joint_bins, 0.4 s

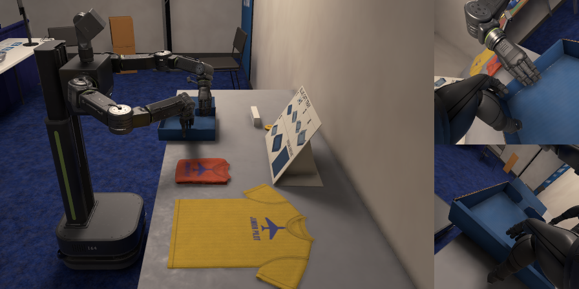R joints 80 51 -83 94 112 -66 -53, 506 -157 53, 0 -1 -100, -1 100 -1, 78, tips 13 -6 105, 17 85 106, 3 84 105, -11 85 103, -23 84 88. L joints 93 9 -92 57 120 -64 -48, 587 -65 110, 1 -1 -100, 0 100 -1, 56, tips 13 -5 105, 18 -74 105, 4 -74 105, -10 -74 102, -23 -76 91. Torso joints 605. Base. Camera 628 -1746 808, 2 89 -46, 100 -2 1

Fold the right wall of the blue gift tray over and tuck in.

138 128 132 134 129 123 144 244 128 128 128 128 128 128 128 128 128 128 128 128 128 128 128 132 163 125 163 139 133 125 178 128 128 128 128 128 128 128 128 128 128 128 128 128 128 128 126 128 128 128
